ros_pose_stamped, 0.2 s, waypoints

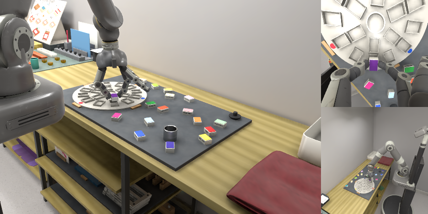R 503 121 67, 5 -3 -100, 84 -54 6, 21, tips 0 -26 176, 30 124 158, 0 19 177, -30 124 158. Base. Camera -212 -668 492, 72 56 -41, 63 -77 4
pose: {position: {x: 0.5027, y: 0.1207, z: 0.0672}, orientation: {x: 0.878, y: 0.479, z: 0.016, w: 0.025}}
gripper: {position: 0.0212}
thumb: {thumb_x: 0.0000, thumb_y: -0.0257, thumb_z: 0.1756}
index: {index_x: 0.0303, index_y: 0.1237, index_z: 0.1579}
middle: {middle_x: 0.0000, middle_y: 0.0188, middle_z: 0.1772}
ring: {ring_x: -0.0303, ring_y: 0.1237, ring_z: 0.1579}
base: {forward: 0.0000, left: 0.0000, turn_left: 0.000}

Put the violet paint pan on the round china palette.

pose: {position: {x: 0.5025, y: 0.1218, z: 0.0651}, orientation: {x: 0.880, y: 0.475, z: 0.015, w: 0.025}}
gripper: {position: 0.0064}
thumb: {thumb_x: 0.0000, thumb_y: -0.0193, thumb_z: 0.1734}
index: {index_x: 0.0303, index_y: 0.1275, index_z: 0.1540}
middle: {middle_x: 0.0000, middle_y: 0.0087, middle_z: 0.1733}
ring: {ring_x: -0.0303, ring_y: 0.1275, ring_z: 0.1540}
base: {forward: 0.0001, left: 0.0000, turn_left: 0.000}
